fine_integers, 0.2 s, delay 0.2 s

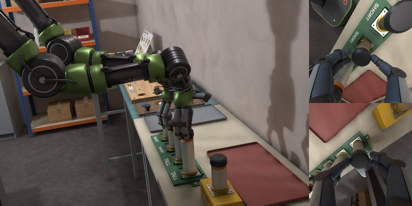R 635 -114 999, -3 -6 -100, -42 -90 7, 45, tips 0 -32 145, 12 30 147, -12 30 147. L 614 80 949, -11 -9 -99, 76 63 -15, 46, tips 0 32 145, 12 -31 146, -12 -31 146. Base. Camera 501 -1073 1439, 5 94 -33, 99 -9 -10
63540,-11446,99885,29997,-6639,-299,4452,0,-3164,14494,1152,2993,14686,-1152,3003,14661,61416,7950,94873,-13130,-27776,2028,4591,0,3220,14547,1152,-3080,14646,-1151,-3082,14633,0,0,0

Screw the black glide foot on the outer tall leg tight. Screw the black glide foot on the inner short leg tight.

63607,-11402,100050,29192,10185,80,4606,0,-3100,14476,1151,3216,14686,-1151,3053,14663,61478,8047,94890,3535,-31305,2070,4654,0,3136,14481,1151,-3076,14648,-1152,-3142,14638,8,-4,0
